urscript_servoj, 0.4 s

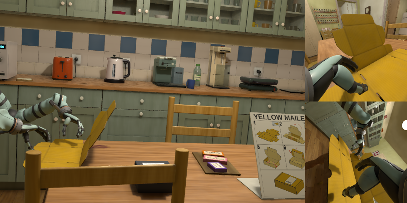R joints 16 12 -26 132 28 -74 5, 456 -43 46, 52 8 -85, 56 72 41, 65, tips 13 2 105, 18 79 106, 4 80 105. L joints 35 27 -8 104 75 -79 52, 562 117 55, -6 -63 -77, -99 16 -5, 49, tips 13 -9 104, 18 -71 106, 3 -71 105. Torso joints 158. Base. Camera 738 -1514 460, 11 98 -14, 99 -10 8
servoj([0.2739, 0.2171, -0.4589, 2.3002, 0.4933, -1.2917, 0.0859]) # right
rq_move(51) # right
set_thumb([0.013, 0.002, 0.105]) # right
set_index([0.018, 0.079, 0.106]) # right
set_middle([0.004, 0.080, 0.105]) # right
servoj([0.6074, 0.4751, -0.1391, 1.8167, 1.3108, -1.3798, 0.9099]) # left
rq_move(99) # left
set_thumb([0.013, -0.009, 0.104]) # left
set_index([0.018, -0.071, 0.106]) # left
set_middle([0.003, -0.071, 0.105]) # left
set_torso([0.158])
set_base([0.000, 0.000, 0.0000])

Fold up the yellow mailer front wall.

servoj([0.0998, 0.2048, -0.5331, 2.3765, 0.2280, -1.0867, 0.2904]) # right
rq_move(62) # right
set_thumb([0.013, 0.004, 0.105]) # right
set_index([0.018, 0.076, 0.105]) # right
set_middle([0.004, 0.077, 0.105]) # right
servoj([0.7348, 0.3295, -0.2764, 1.6798, 1.1951, -1.3289, 0.8051]) # left
rq_move(128) # left
set_thumb([0.013, -0.011, 0.104]) # left
set_index([0.018, -0.068, 0.105]) # left
set_middle([0.003, -0.068, 0.105]) # left
